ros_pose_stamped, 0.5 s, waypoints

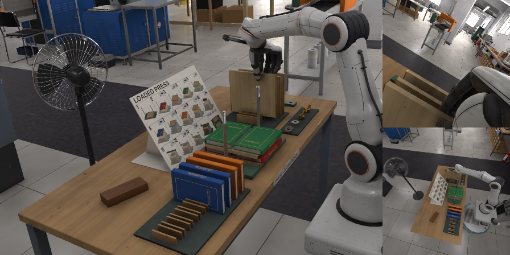R 602 -412 215, 13 -19 -97, 3 -98 19, 6, tips 21 52 176, 29 79 177, 6 79 178, -18 79 172, -39 81 155. Base. Camera -136 1120 762, 53 -74 -41, -83 -56 -8
pose: {position: {x: 0.6018, y: -0.4117, z: 0.2147}, orientation: {x: 0.993, y: 0.019, z: 0.062, w: 0.096}}
gripper: {position: 0.0059}
thumb: {thumb_x: 0.0211, thumb_y: 0.0516, thumb_z: 0.1764}
index: {index_x: 0.0291, index_y: 0.0790, index_z: 0.1775}
middle: {middle_x: 0.0055, middle_y: 0.0785, middle_z: 0.1781}
ring: {ring_x: -0.0181, ring_y: 0.0791, ring_z: 0.1723}
little: {little_x: -0.0389, little_y: 0.0811, little_z: 0.1545}
base: {forward: 0.0000, left: 0.0000, turn_left: 0.000}

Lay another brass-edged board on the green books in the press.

pose: {position: {x: 0.5745, y: -0.4054, z: 0.2931}, orientation: {x: 0.994, y: 0.003, z: 0.102, w: -0.041}}
gripper: {position: 0.0000}
thumb: {thumb_x: 0.0254, thumb_y: 0.0904, thumb_z: 0.1598}
index: {index_x: 0.0282, index_y: 0.0613, index_z: 0.1704}
middle: {middle_x: 0.0063, middle_y: 0.0675, middle_z: 0.1730}
ring: {ring_x: -0.0170, ring_y: 0.0747, ring_z: 0.1710}
little: {little_x: -0.0391, little_y: 0.0802, little_z: 0.1544}
base: {forward: 0.0002, left: 0.0001, turn_left: 0.000}
